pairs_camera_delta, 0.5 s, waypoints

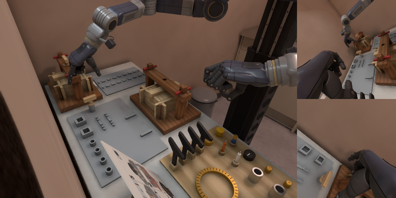R -254 -84 736, -7 72 69, -84 33 -43, 72, tips 16 -12 123, 16 106 123, 7 43 74, -10 40 66, -21 39 59. L 182 -22 522, -43 60 68, 80 60 -2, 17, tips 17 -25 107, 17 -70 107, 6 -43 74, -10 -40 66, -21 -39 60. Base. Camera 549, 0 -81 -59

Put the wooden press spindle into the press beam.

R: position x=+0 y=+48 z=+36 rotation rx=-0.4 ry=-0.3 rz=-0.4 grip=-22 thumb thumb_x=-1 thumb_y=+15 thumb_z=+1 index index_x=-1 index_y=-16 index_z=+2 middle middle_x=+0 middle_y=+0 middle_z=+0 ring ring_x=+0 ring_y=-1 ring_z=-1 little little_x=+0 little_y=+0 little_z=+0 | L: position x=+0 y=+0 z=+0 grip=+1 thumb thumb_x=+0 thumb_y=+0 thumb_z=+0 index index_x=+0 index_y=+0 index_z=+0 middle middle_x=+0 middle_y=+0 middle_z=-1 ring ring_x=+0 ring_y=+0 ring_z=+0 little little_x=+0 little_y=+0 little_z=+0 | base forward=+0 left=+0 turn_left=+0.0
